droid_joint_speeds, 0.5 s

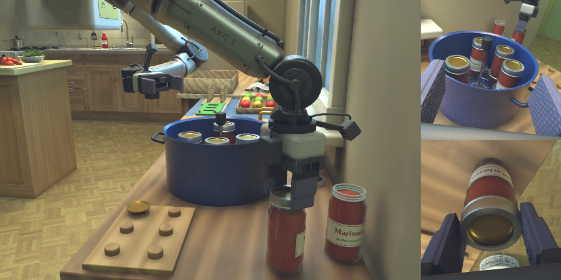R joints 77 60 -114 54 107 -57 -36, 515 -621 133, 0 0 -100, 45 -89 0, 57. L joints 49 15 -120 124 -56 -76 -85, 263 -104 229, 68 -73 0, -73 -68 1, 86. Torso joints 437. Base. Camera 401 -1168 378, -1 96 -28, 100 1 0

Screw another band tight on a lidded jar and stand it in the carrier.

[0.04, -0.02, -0.10, -0.01, 0.07, 0.03, 2.02, 0.50, 0.00, 0.00, 0.00, 0.00, 0.00, 0.00, 0.00, 0.09, 0.001, 0.000, 0.000, 0.000]
